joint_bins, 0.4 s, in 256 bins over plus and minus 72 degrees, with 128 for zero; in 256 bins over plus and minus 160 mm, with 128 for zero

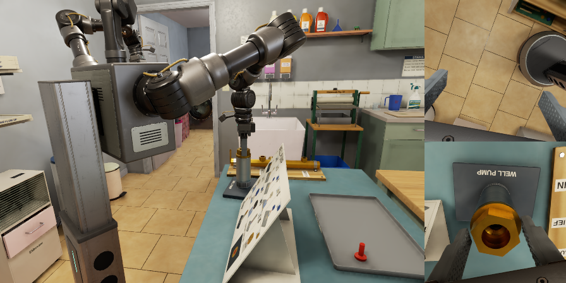R joints 117 23 -126 122 -57 9 -131, 447 -191 175, 1 0 -100, 72 70 0, 60. L joints 4 136 15 115 -66 50 90, 378 434 462, 14 -14 -98, -72 -70 0, 110. Torso joints 807. Base. Camera -309 -820 490, 66 71 -27, 73 -69 -3

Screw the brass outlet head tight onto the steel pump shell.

128 128 128 128 128 128 128 89 128 128 128 128 128 128 128 255 128 128 128 128
